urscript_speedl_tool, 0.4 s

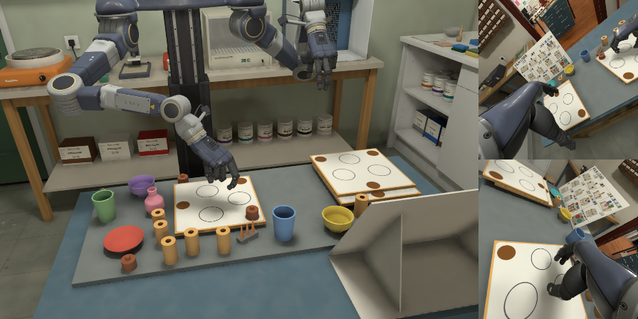R -71 555 883, 0 100 -1, 89 -1 -45, 49, tips 15 15 124, 24 78 125, 6 79 125, -10 41 65, -21 39 58. L 226 349 1128, 0 100 0, -18 0 98, 96, tips 15 12 123, 23 -106 124, 6 -106 125, -10 -40 66, -21 -39 60. Base. Camera 649, -2 48 88, 100 3 0

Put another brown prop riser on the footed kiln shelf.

speedl(in_tool([0.066, -0.195, 0.023, 0.01, 0.02, -0.71]), a=5) # right
rq_move(126) # right
set_thumb([0.000, 0.000, 0.000]) # right
set_index([0.000, 0.000, 0.000]) # right
set_middle([0.000, 0.000, 0.000]) # right
set_ring([0.000, -0.002, 0.002]) # right
set_little([0.000, 0.000, 0.000]) # right
speedl(in_tool([0.000, 0.000, 0.000, 0.00, 0.00, 0.00]), a=5) # left
rq_move(0) # left
set_thumb([0.000, 0.000, 0.000]) # left
set_index([0.000, 0.000, 0.000]) # left
set_middle([0.000, 0.000, 0.000]) # left
set_ring([0.000, 0.000, 0.000]) # left
set_little([0.000, 0.000, 0.000]) # left
set_base([0.000, 0.000, 0.000])
